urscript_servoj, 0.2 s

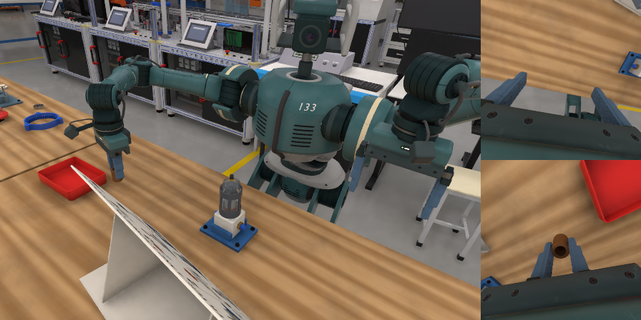R joints 106 61 -99 101 -81 93 -126, 456 -314 87, 1 1 -100, -25 -97 -1, 26. L joints -7 126 30 110 131 -95 34, 347 318 244, 0 0 -100, 0 -100 0, 110. Torso joints 252. Base. Camera 852 328 560, -72 -46 -52, -56 82 6
servoj([1.8581, 1.0646, -1.7252, 1.7596, -1.4156, 1.6294, -2.1946]) # right
rq_move(195) # right
servoj([-0.1250, 2.2055, 0.5315, 1.9188, 2.2870, -1.6494, 0.5943]) # left
rq_move(0) # left
set_torso([0.252])
set_base([0.000, 0.000, 0.0000])

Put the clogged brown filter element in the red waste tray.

servoj([1.8612, 1.1109, -1.7160, 1.6364, -1.4370, 1.6659, -2.2845]) # right
rq_move(255) # right
servoj([-0.1246, 2.2063, 0.5318, 1.9180, 2.2874, -1.6503, 0.5940]) # left
set_base([0.000, 0.000, -0.0001])
